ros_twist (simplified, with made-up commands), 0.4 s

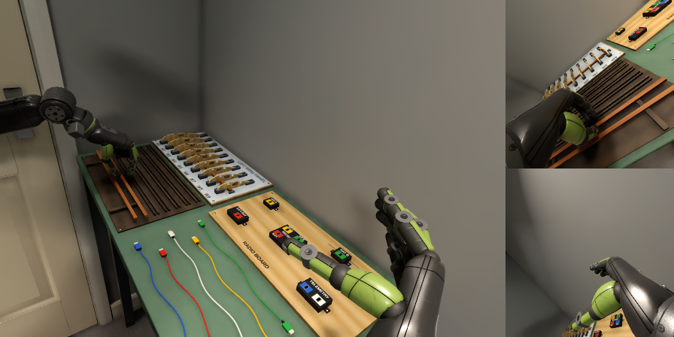R 416 -275 288, 19 98 7, 94 -20 26, 96, tips 15 -12 123, 21 106 124, 4 106 125, -13 107 122, -28 104 102. L 369 356 42, 5 -2 -100, -100 8 -5, 13, tips 15 -33 124, 24 -60 125, 6 -61 126, -10 -40 66, -21 -39 59. Base. Camera 174 -407 484, 57 67 -49, 79 -61 9

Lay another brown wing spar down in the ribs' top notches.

right_twist: {linear: {x: 0.001, y: 0.000, z: 0.000}, angular: {x: 0.00, y: 0.00, z: 0.00}}
right_gripper: {position: 0.096}
right_thumb: {thumb_x: 0.000, thumb_y: 0.000, thumb_z: 0.000}
right_index: {index_x: 0.000, index_y: 0.000, index_z: 0.000}
right_middle: {middle_x: 0.000, middle_y: 0.000, middle_z: 0.000}
right_ring: {ring_x: 0.000, ring_y: 0.000, ring_z: 0.000}
right_little: {little_x: 0.000, little_y: 0.000, little_z: 0.000}
left_twist: {linear: {x: 0.001, y: 0.000, z: -0.005}, angular: {x: 0.00, y: 0.00, z: 0.00}}
left_gripper: {position: 0.013}
left_thumb: {thumb_x: 0.000, thumb_y: 0.000, thumb_z: 0.000}
left_index: {index_x: 0.000, index_y: 0.000, index_z: 0.000}
left_middle: {middle_x: 0.000, middle_y: 0.000, middle_z: 0.000}
left_ring: {ring_x: 0.000, ring_y: 0.000, ring_z: 0.000}
left_little: {little_x: 0.000, little_y: 0.000, little_z: 0.000}
cmd_vel: {linear: {x: 0.000, y: 0.000}, angular: {z: 0.000}}
